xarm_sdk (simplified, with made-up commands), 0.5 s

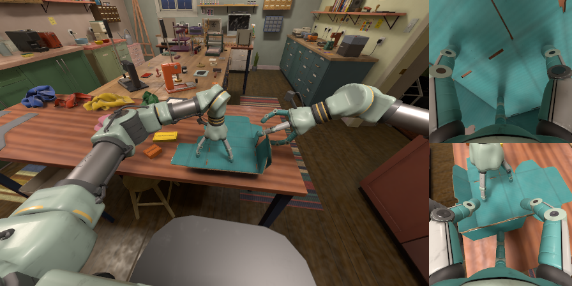R 535 -116 143, 18 74 -64, 76 -52 -39, 81, tips 0 -48 147, 41 24 147, -43 25 146. L 542 67 15, 0 0 -100, 100 -5 0, 142, tips 0 82 147, 71 -41 146, -71 -41 147. Base. Camera 107 11 465, 73 11 -68, 14 -99 0
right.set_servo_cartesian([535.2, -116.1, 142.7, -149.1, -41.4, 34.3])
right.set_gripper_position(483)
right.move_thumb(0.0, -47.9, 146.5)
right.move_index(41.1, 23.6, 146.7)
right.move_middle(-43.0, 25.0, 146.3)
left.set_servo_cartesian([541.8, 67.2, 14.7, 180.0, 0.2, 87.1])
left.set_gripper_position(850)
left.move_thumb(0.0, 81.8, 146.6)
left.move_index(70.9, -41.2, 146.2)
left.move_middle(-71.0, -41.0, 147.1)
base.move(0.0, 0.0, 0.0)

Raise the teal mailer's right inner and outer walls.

right.set_servo_cartesian([534.8, -39.3, 143.2, -149.3, -41.2, 33.9])
right.set_gripper_position(468)
right.move_thumb(0.0, -48.1, 146.5)
right.move_index(41.7, 23.5, 146.7)
right.move_middle(-39.6, 22.4, 147.3)
left.set_servo_cartesian([540.0, 66.5, 7.2, 180.2, -0.2, 86.8])
left.set_gripper_position(795)
left.move_thumb(0.0, 79.5, 147.5)
left.move_index(66.1, -37.8, 148.6)
left.move_middle(-69.7, -40.8, 147.7)
base.move(0.0, 0.1, 0.0)
